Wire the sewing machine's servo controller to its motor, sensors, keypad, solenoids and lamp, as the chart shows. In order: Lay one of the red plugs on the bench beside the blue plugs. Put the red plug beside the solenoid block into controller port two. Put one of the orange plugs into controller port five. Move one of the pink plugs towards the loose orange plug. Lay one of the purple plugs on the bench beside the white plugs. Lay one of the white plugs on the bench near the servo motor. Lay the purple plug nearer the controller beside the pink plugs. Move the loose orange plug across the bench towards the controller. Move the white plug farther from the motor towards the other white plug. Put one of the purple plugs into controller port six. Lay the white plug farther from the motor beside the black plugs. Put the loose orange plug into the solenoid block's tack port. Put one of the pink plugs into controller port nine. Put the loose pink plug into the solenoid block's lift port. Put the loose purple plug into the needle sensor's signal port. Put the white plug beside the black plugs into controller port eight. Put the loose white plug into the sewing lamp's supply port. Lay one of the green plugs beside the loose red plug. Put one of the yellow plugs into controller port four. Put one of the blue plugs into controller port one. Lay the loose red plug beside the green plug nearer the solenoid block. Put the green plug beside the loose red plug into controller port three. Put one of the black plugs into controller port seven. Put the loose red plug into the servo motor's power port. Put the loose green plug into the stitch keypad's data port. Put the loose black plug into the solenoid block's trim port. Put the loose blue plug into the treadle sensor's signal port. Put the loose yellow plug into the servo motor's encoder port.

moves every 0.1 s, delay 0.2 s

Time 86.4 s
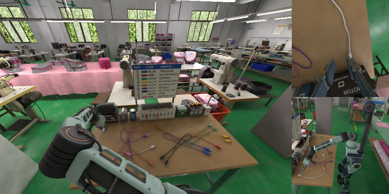C532 R418658383501594535400499504034e452561285 E494532

R562490496499526499500e503490494
R562490496500526499500e503492497
R562493497500525499500e503495500
R564496497499526499500e502499504
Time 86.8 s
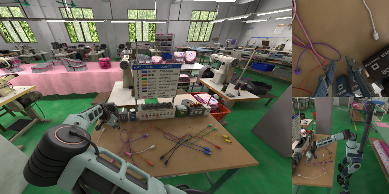C532 R445653381513594532408499540034e454554280 E494532

R564501496499526500500e502502509
R561507496500524500500
R560511496500524499500
R551511497499521499500
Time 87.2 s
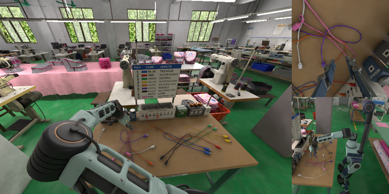C532 R472652380524594524430499571034e456552282 E494532

R538510497499516499500
R522506498500509499500
R509503499
R502501500500501500500
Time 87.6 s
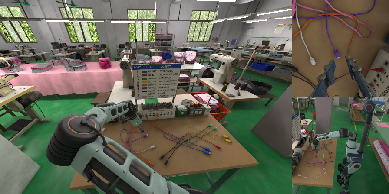C532 R494656378530594515455500589034e457554289 E494532

R500500500
hold
R501506500498497504500
R503517500494493511500e520485525
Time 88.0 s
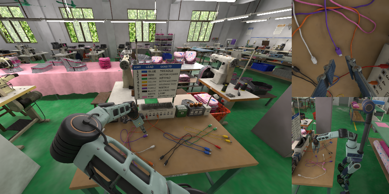C532 R496657378531594514458500591034e457555290 E494532

R505524500492492514500e527485534
R504525500493493513500e525491532
R501523500496495508500
R501521500
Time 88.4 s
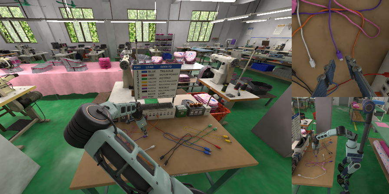C532 R497665378515599508450501586034e466550302 E494532

R501516500500500501500
R500507499500500501500
hold
hold
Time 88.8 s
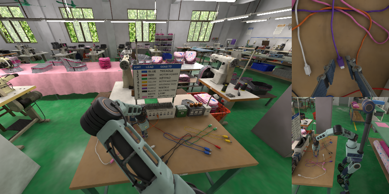C532 R498672378510599506447500585034e468552306 E494532

hold
R500500500500500500466
hold
hold
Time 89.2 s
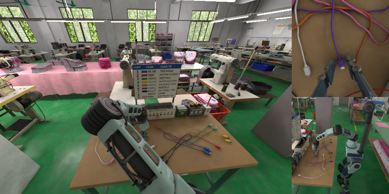C532 R498672378510599506447500585031e468552306 E494532

hold
hold
hold
hold
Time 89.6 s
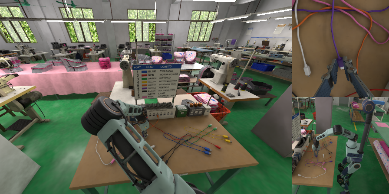C532 R498672378510599506447500585017e468552306 E494532

hold
R498487499501502499500
R493473497501506497500
R480465489503516492500
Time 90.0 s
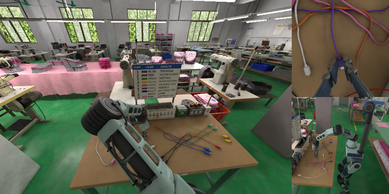C532 R497670378510599506448500585017e468551305 E494532

R466466482505527487500e460520448
R458469477504533486500e460531451
R457473475502535489500e472531469
R459478475500538494500e483525485
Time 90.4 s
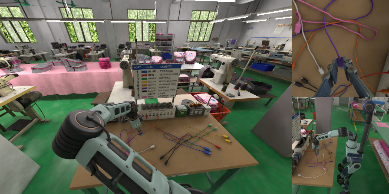C532 R488657372524597507473500596017e459552291 E494532

R461485473499538498500
R465495468498538500500
R470504462499539500500
R477514457499539500500
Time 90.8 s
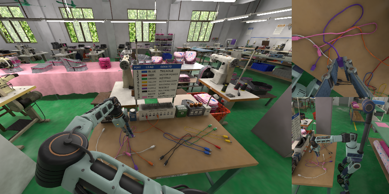C532 R469649359531594489535499594017e450563281 E494532

R481520455499538501500e493509484
R485523459499533501500e493510483
R487526463499529500500
R488527467499527500500
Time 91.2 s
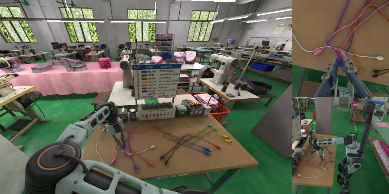C532 R461655343522594476575500566017e448566276 E494532

R489527470500525500500
R492523479500517501500
R496520488500509501500e497509495
R498517495500504500500e497511499
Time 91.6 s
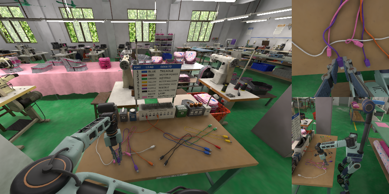C532 R456666329512594468594500534017e446570269 E494532

R499514498e498508501
R500508500e499505502
hold
hold
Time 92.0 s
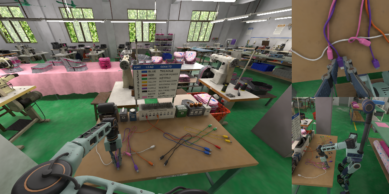C532 R455673327510594468596500528017e445573268 E494532

R500500501500500500510
R500500501500500500509
hold
hold
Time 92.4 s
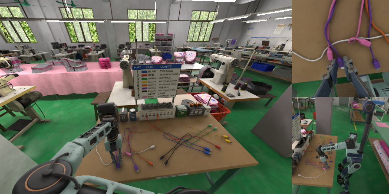C532 R455673327510594468596500528023e444574268 E494532

R500493501
R499480503
R505468505500497500503
R517463505500493500500e506480499
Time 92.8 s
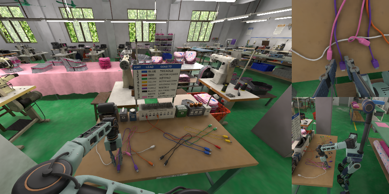C532 R455671327510594468596500528026e445573268 E494532

R534467504500487500500e506481497
R550477502500481500500e506483498
R560487500499478499500e506485499
R564491500499477498500e506486501
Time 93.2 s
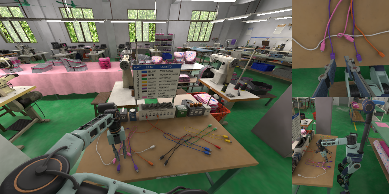C532 R465657329513594470591500541029e447565267 E494532

R564496500500476498500e506487502
R562502499500477499500e505490505
R554506499500480498500
R541507500500485498500
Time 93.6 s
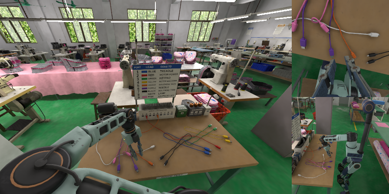C532 R492654329523594476572501570029e450558268 E494532

R524506500500491498500
R511503501500496499500
hold
hold
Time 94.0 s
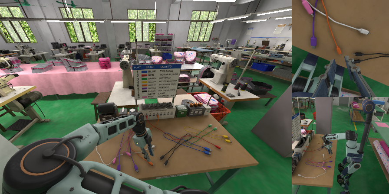C532 R507657329528594480557501582029e452555271 E494532

hold
R498516498500497500500
R498530497500495500500
R499533498500496499500
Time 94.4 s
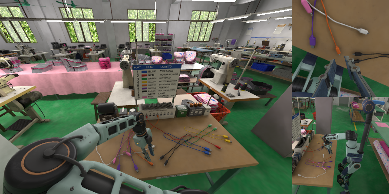C532 R507657329528594481557500582029e452555271 E494532

R499527499501498500500
R499522500e495513504
R500518500
R500512500
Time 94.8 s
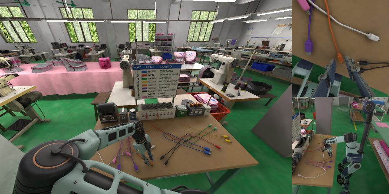C532 R506671328529594482552500585029e449561274 E494532

hold
hold
R500501500
R500500500500500500471
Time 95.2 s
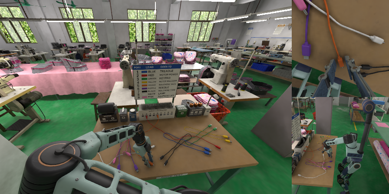C532 R506674328529594482552500585029e448564275 E494532

hold
hold
hold
hold
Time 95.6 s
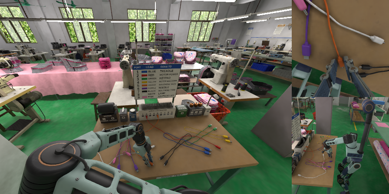C532 R506674328529594482552500585017e449564275 E494532

hold
hold
hold
R499486502500499500500
R496472506500497500500
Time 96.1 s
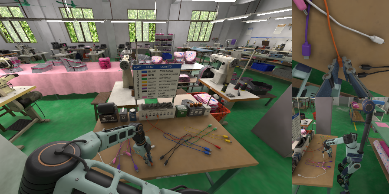C532 R506674328529594482552500585013e449564275 E494532

R488463516500492499500
R480460528499487499500e503490491
R474462536499484499500e504492499
R473467541499482499500e504492504
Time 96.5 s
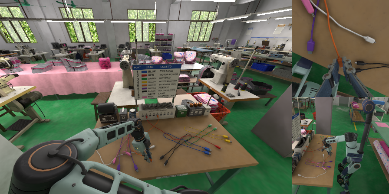C532 R503662333531594485545500589013e450557271 E494532

R476474546500479499500e505495512
R482485550500477500500e505498519
R498502551500476501500e505502528
R514519548501478501500
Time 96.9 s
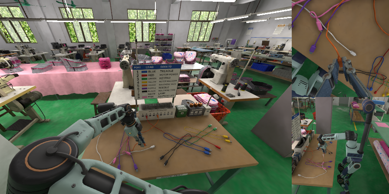C532 R494649349535593492522500597013e452555273 E494532

R520529542501481501500
R518531534501484500500
R516531528501486500500
R514531523501488500500
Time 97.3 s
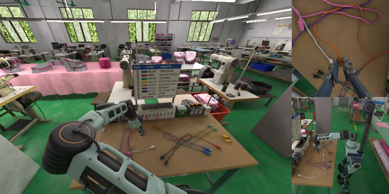C532 R496655369535594502490501600013e454558287 E494532

R510527516501491500500
R506522509
R503517503501498501500
R501514501
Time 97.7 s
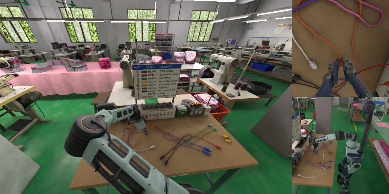C532 R502668379534594508473501596013e457563298 E494532

R500509499
hold
R500500500
hold
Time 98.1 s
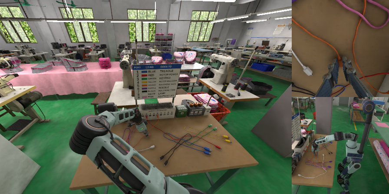C532 R503674380533594510471500596013e457565300 E494532

hold
hold
R500500500500500500510
R500500500500500500508
hold
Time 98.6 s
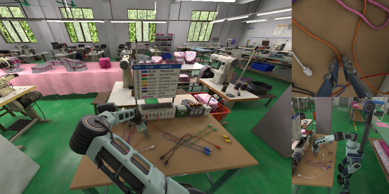C532 R503674380533594510471500596013e457565300 E494532

hold
R498494498
R494482495e496493487
R487471491500500500508
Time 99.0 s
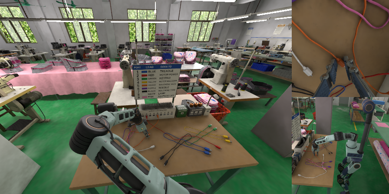C532 R503674380533594510471500596021e457565300 E494532

R480467487500499500500
R471469482500498500500
R460476477500497500500
R451481474500497499500
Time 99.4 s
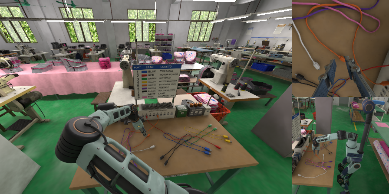C532 R496661376533594511470500596029e456560292 E494532

R447484473499496499500e491498462
R448488473499496500500e492501465
R447492472499496501500e494502468
R448498473499496500500
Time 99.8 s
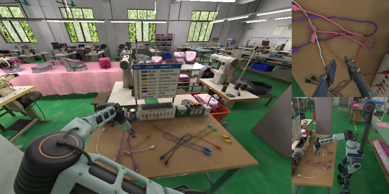C532 R472653363532594513464500593029e451556272 E494532

R449504473499495500500
R456507477500496500500
R468507483500497501500
R482506490
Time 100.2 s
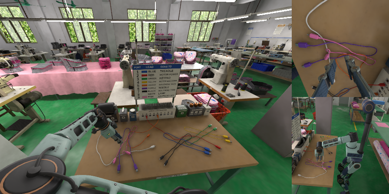C532 R453653352532594514459500591029e450557263 E494532

R492504496
hold
hold
hold
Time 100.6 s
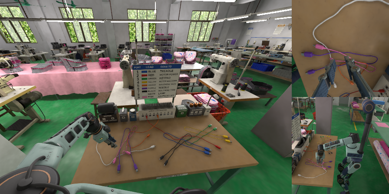C532 R446655349531594515457500590029e449559259 E494532

hold
hold
B500497500
B500493500
B500489500
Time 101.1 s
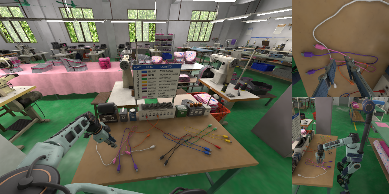C532 R446655349531594515457500590029e449559260 E494532

B500484500
B500480500
B500476499
B500473499
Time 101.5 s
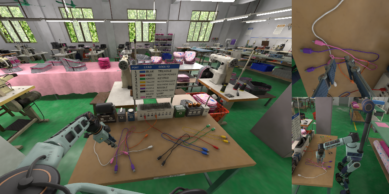C532 R446655349531594515457500590029e448559259 E494532

B500469500
B501467500
B501465500
B500464499
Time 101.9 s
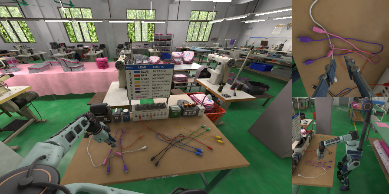C532 R446654349531594515457500590029e449559260 E494532

B500462499
B500462500
B500463500
B500464500
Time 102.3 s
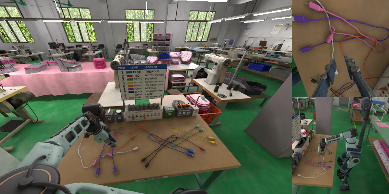C532 R446654349531594515457500590029e447559259 E494532

B500465499
B500467499
B500470500
B501473500
